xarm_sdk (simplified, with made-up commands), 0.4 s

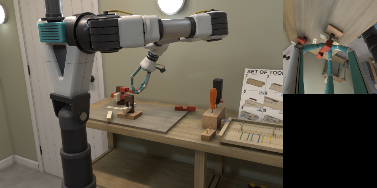R 466 50 164, -7 48 -87, -99 -15 0, 12, tips 0 -27 198, 3 4 199, -4 3 199. Base. Camera -573 -801 505, 76 60 -26, 61 -79 -3
arm.set_servo_cartesian([466.3, 50.5, 164.1, 179.7, 29.0, -81.6])
arm.set_gripper_position(57)
arm.move_thumb(0.0, -26.7, 198.3)
arm.move_index(3.2, 3.7, 198.5)
arm.move_middle(-3.7, 3.5, 198.5)
base.move(0.0, 0.0, 0.0)

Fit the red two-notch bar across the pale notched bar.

arm.set_servo_cartesian([467.0, 50.2, 146.6, 179.7, 29.1, -79.9])
arm.set_gripper_position(171)
arm.move_thumb(0.0, 2.5, 188.6)
arm.move_index(-30.5, -17.3, 177.7)
arm.move_middle(29.9, -17.4, 177.4)
base.move(-0.1, 0.0, 0.0)
